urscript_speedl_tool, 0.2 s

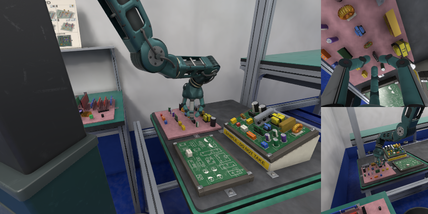R 133 333 647, 0 100 0, 70 0 -72, 25, tips 0 -21 152, 18 11 152, -18 10 153. Base. Camera 334, -3 40 92, 100 6 0

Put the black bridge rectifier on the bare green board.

speedl(in_tool([0.004, -0.003, 0.016, 0.00, 0.00, 0.00]), a=5)
rq_move(211)
set_thumb([0.000, 0.000, 0.000])
set_index([0.000, 0.000, 0.000])
set_middle([0.000, 0.000, 0.000])
set_base([0.000, 0.000, 0.00])
